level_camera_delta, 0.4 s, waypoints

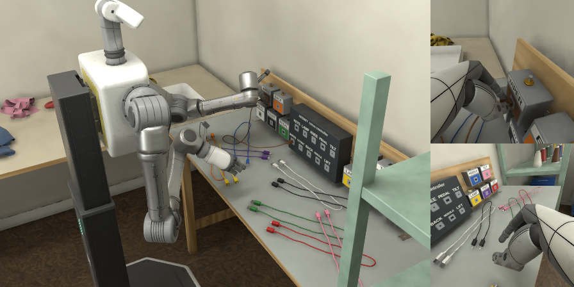R 47 993 1479, 53 70 47, 66 0 -75, 12, tips 15 31 134, 17 70 136, 7 47 80, -11 44 71. L 173 938 1940, 54 79 28, 46 0 -89, 0, tips 17 -41 134, 17 -64 136, 7 -49 68, -11 -47 60. Base. Camera 1916, -2 52 86, 100 4 0

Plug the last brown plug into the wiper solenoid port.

R500500500500500500501t501500500i500501500m500500500r500499500 L506501504t506461479i508540477m500500500r500500500
